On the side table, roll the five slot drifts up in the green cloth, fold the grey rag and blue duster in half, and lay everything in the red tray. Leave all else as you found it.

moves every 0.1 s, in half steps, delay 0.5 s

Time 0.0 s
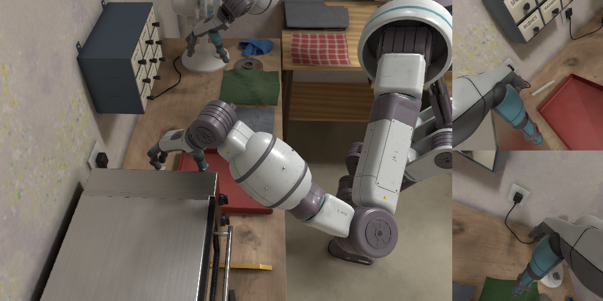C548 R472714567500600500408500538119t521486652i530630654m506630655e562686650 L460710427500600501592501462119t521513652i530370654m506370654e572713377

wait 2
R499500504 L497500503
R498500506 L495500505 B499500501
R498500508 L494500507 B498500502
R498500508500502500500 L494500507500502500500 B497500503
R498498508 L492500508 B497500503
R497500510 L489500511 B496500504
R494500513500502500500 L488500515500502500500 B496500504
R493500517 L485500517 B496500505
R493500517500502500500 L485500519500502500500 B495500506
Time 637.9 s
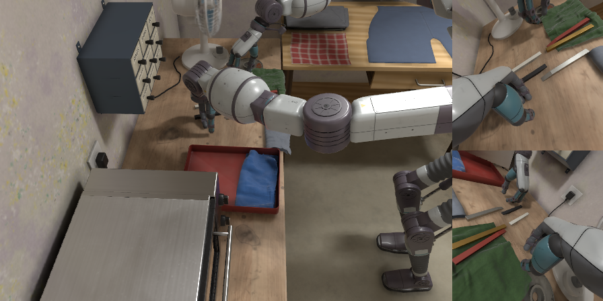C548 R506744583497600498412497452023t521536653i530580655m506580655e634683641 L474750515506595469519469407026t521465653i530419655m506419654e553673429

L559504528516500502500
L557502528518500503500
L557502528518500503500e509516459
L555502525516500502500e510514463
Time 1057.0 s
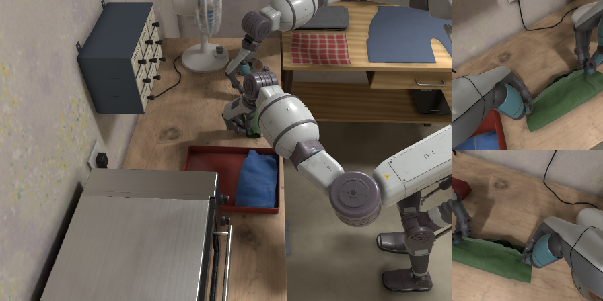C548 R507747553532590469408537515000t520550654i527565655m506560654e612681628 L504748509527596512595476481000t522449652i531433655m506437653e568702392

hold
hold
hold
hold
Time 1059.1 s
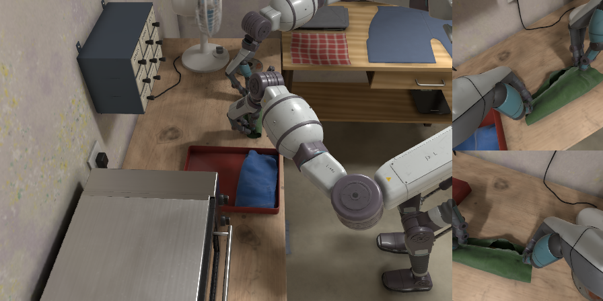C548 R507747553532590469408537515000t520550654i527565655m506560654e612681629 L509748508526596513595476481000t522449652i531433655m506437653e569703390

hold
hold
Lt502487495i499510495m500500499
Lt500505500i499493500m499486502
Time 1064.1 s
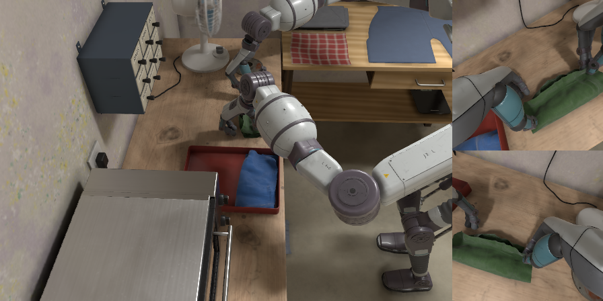C548 R507747553532590469408537515000t520550654i527565655m506560654e612680628 L503748508532594511594471482061t521483653i530401654m506402654e567701394

L498498501498500491500
hold
hold
hold
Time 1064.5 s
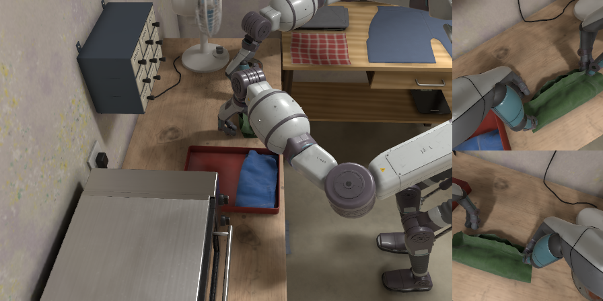C548 R507747553532590469408537515000t520550654i527565655m506560654e612681628 L503748508541591510590461482061t521483653i530401654m506402654e565699398

hold
L498500508502500501500t500496500i500503500m500503500
L497500518504502501500t500494500i500505500m500505500
L496502522506502502500
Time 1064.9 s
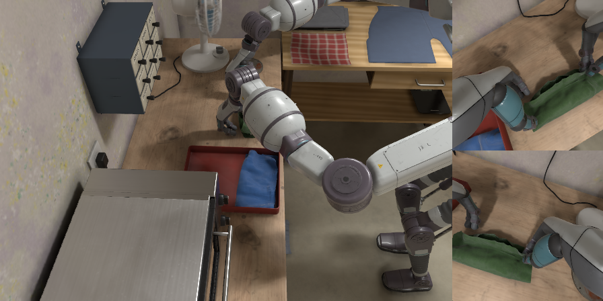C548 R507747553532590469408537515000t520550654i527565655m506560654e612681628 L503747508545589509589457483061t521483653i530401654m506402654e564699400

L496502522506500500500t500501500i501500500m500499500
L497502520506500500500t500495499i500503500m500501500
L497500520506500502500t500499500i500501500
L499502518506502502500t500498500m500501500
L501502519506502502500t501491499i500506499m500504499
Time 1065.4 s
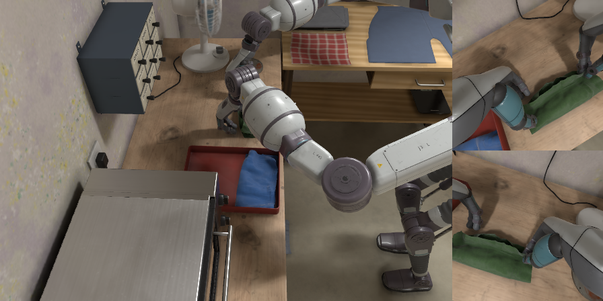C548 R507747553532590469408537515000t520550654i527565655m506560654e612681628 L502747511544589510589458481054t521479653i530405654m506405654e564699401

L502502517503502503500t500499500i500501500m500501500e499500504
L502500517503502503500t500492499i500505500m500503500e498498501
L502500517503502503500t499505501i500498501m500499501
L504504516503500503500
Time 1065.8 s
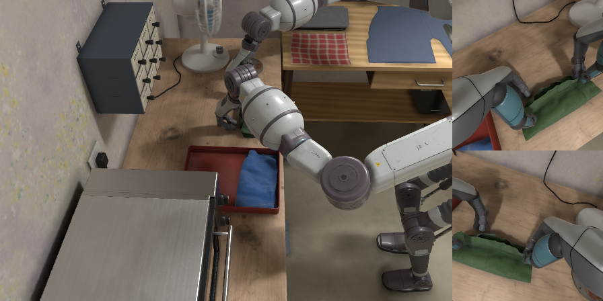C548 R507747553532590469408537515000t520550654i527565655m506560654e612681628 L502748516544589514589459479050t521476653i530407654m506406654e564701404

hold
hold
hold
L502500501t500497500i500503500m500502500
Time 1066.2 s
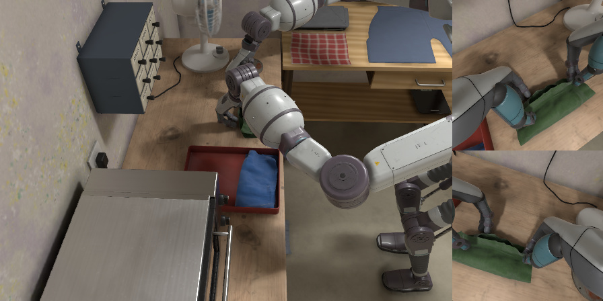C548 R507747553532590469408538515000t520550654i527565655m506560654e612681629 L502748519543589516589461476041t522471653i530410654m506409654e564701405

L504500501501502498500t500494500i500506500m500506500
L506500502t500494500
L506500502501500498500t500494500i500506500m500505500
L506500502t500495500i500505500m500505500
L506500502501500498500t500497499i500503499m500502499
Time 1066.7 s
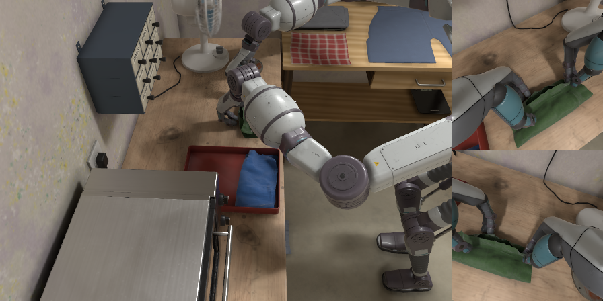C548 R507747553532590469408537515000t520550654i527565655m506560654e612681629 L503748520542589517590462476047t521476654i530409655m506408655e564702405

L506500502t501491498i500507499m500504499
L506502502499500498500t500499500i500501500m500501500
Lt501494499i500505499m500503500
L502500501t500503501i500498501m500500501
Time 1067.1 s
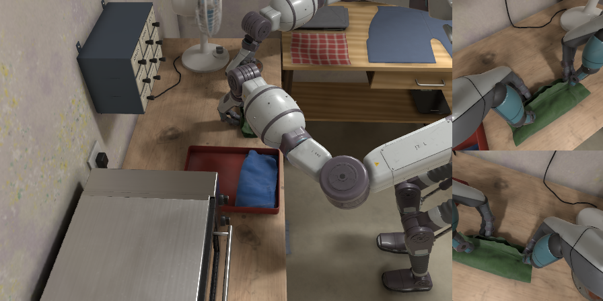C548 R507747553532590469408537515000t520550654i527565655m506560654e612681629 L504748521543589517589461476032t521468654i530416655m506415655e564702405

hold
Li500497501
hold
hold
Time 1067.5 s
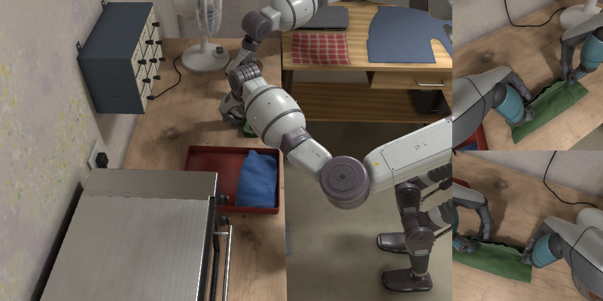C548 R507747553532590469408537515000t520550654i527565655m506560654e612681629 L505748521544588516588460476024t522463653i530421654m506418654e564702405

L502500501t500496500i500505500m500504500
L504498501t500494500i500507500m500506500
L504498499501500498500i500507500m500506500
L504498499t500495500i500507500m500506500
L504498499500500500500t500496500i500507500m500506500
L504498499499500502500t500496500i500507499m500506499
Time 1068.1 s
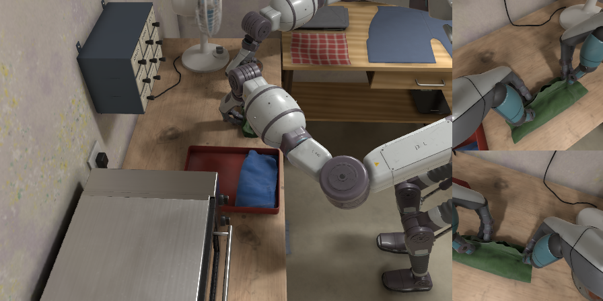C548 R507747553532590469408537515000t520550654i527565655m506560654e612681629 L505748521545588516588460476027t522465653i530419655m506418655e564702405

L505498497501500502500t499495500i500507499m500506499
L505498497501500504500t499495500i500506500m500506500
L505496497t500495500i500505500m500505500
L504496499501500502500t500495500i500505499m500505500
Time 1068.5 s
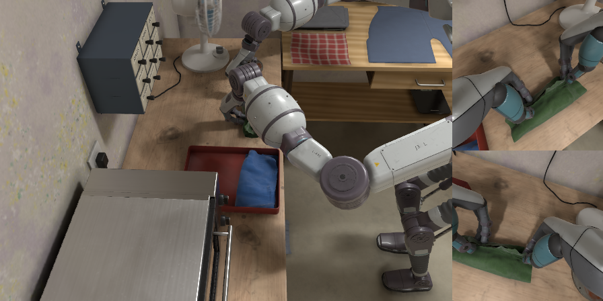C548 R507747553532590469408537515000t520550654i527565655m506560654e612681629 L506748521545588517588459476012t522459653i530428655m506425655e564702405

Lt500494500m500506500
Lt500493499
L500500500t501489497i499509497m500504498
Lt502481493i499515494m500506496
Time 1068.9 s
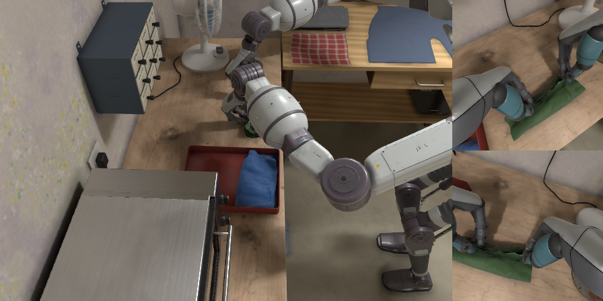C548 R507747553532590469408537515000t520550654i527565655m506560654e612681629 L507747521543589517589462476000t521453654i530435656m506433655e565703403

Lt503474490i499519492m501507495
hold
hold
hold
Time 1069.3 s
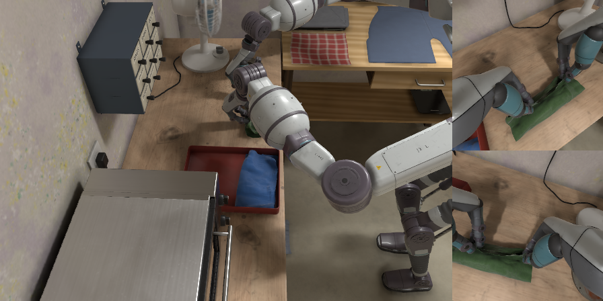C548 R507747553532590469408537515000t520550654i527565655m506560654e612681629 L507747520542589518589462475000t521452655i530435656m506437656e565703402

L500498500
L502496501
L502494499
L502494499
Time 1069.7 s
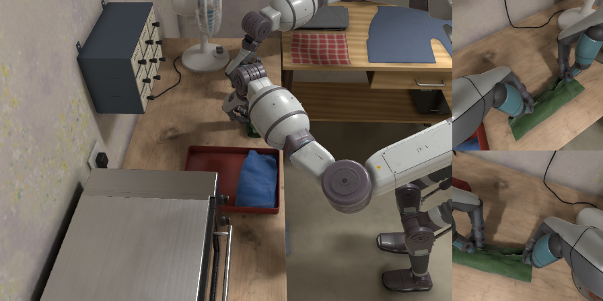C548 R507747553532590469408537515000t520550654i527565655m506560654e612681629 L507747520542589518589462475000t522451654i532435656m507439654e565703402

L502494501
L502494501
L502494501
L500494500
hold
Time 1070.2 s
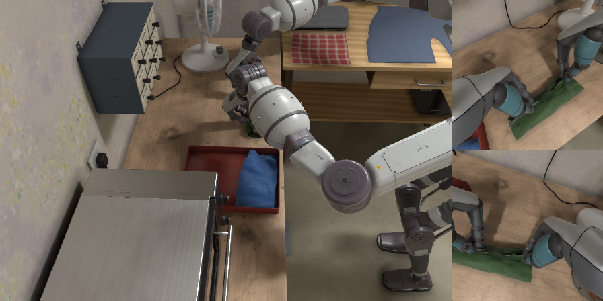C548 R507747553532590469408537515000t520550654i527565655m506560654e612681629 L508746520542589518589462475000t522451654i532435656m507439654e565703402

hold
hold
hold
hold
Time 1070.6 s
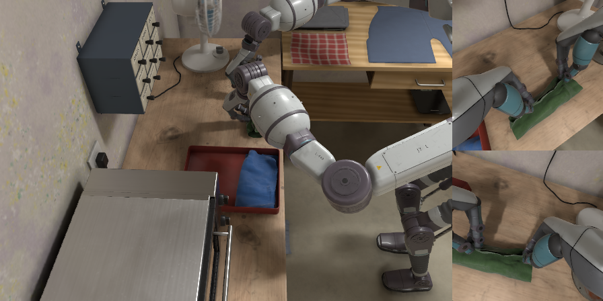C548 R507747553532590469408537515000t520550654i527565655m506560654e612681629 L508745520542589518589462475000t522451654i532435656m507439654e565702402

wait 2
Rt503520492i502485494m500497497 L502500499501500504500
Rt502502498i503505501m500512500 L504498499502500509500
Rt501480500i503519501m500529503 L504498499503500511500
Rt501473500i501521499m501530501 L502498499503500511500
R500498500500496506500t500474500i501523498 L502500499501500511500
R502496499501494511500t500487499m500508498 L502500499501500511500
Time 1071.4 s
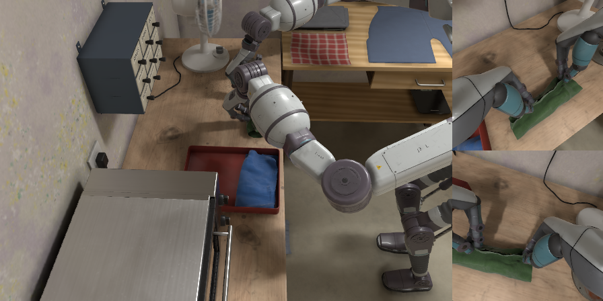C548 R507747553532589469408537515000t520550654i527565655m506560654e612681629 L508745520541589518590463475000t522451654i532435656m507439654e565702402

R503496497503494513500t500496500i500507500 L504500501504500509500
R503496497502494515500e515494512 L504500501504500509500
R503496497500494515500 L502500499503500511500
R503496497501494513500 L502500499503500511500
